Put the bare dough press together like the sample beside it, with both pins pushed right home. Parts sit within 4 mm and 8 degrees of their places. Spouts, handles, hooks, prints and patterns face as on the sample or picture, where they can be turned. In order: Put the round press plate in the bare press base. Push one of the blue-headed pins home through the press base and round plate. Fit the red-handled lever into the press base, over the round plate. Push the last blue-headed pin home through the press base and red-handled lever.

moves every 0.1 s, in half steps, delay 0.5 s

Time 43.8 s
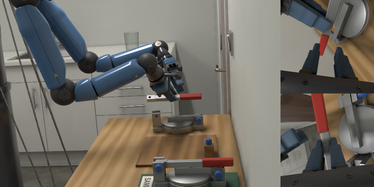C513 R525615705540572556492564424017e425590656 L533608715529561426502577564032e436582759

L504508491499500502500
L506516479
L509520471
L510522470
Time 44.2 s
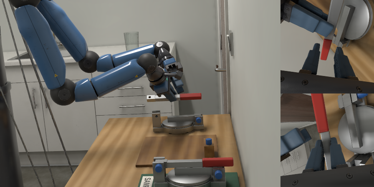C513 R525615705540572556492564424017e425590656 L533609712527560425507576564032e438581758

L508520473
L506516481
L502508490
hold
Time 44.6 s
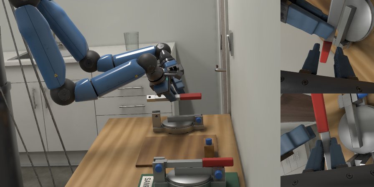C513 R525615705541572556492564424017e425590656 L534611709526560425507577564032e438580757

hold
hold
hold
L500498500500500500468
